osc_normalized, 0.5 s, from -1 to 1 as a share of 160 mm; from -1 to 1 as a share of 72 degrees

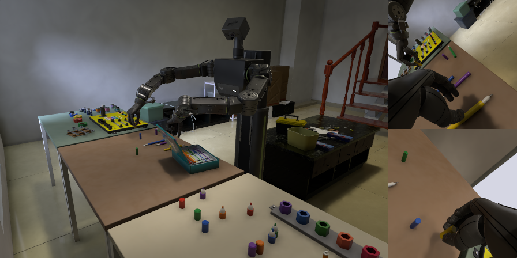R 667 -193 80, 0 0 -100, 98 18 0, 4, tips 13 31 105, 21 47 106, 5 47 105, -8 35 48, -18 35 44. L 567 96 76, 0 0 -100, 0 100 0, 22, tips 13 -22 105, 20 -57 105, 5 -57 106, -8 -34 56, -18 -33 49. Base. Camera 1235 1163 517, -56 -77 -31, -81 59 0

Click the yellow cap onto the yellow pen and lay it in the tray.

[-0.002, -0.005, 0.000, 0.000, 0.000, 0.000, 1.00, 0.000, 0.000, 0.000, 0.000, 0.000, 0.000, 0.000, 0.000, 0.000, 0.000, 0.000, 0.000, 0.000, 0.000, 0.000, -0.005, -0.006, -0.086, 0.000, 0.000, 0.000, 0.46, 0.000, 0.000, 0.000, 0.000, 0.000, 0.000, 0.000, 0.000, 0.000, 0.000, 0.000, 0.000, 0.000, 0.000, 0.000, 0.000, -0.002, 0.000]
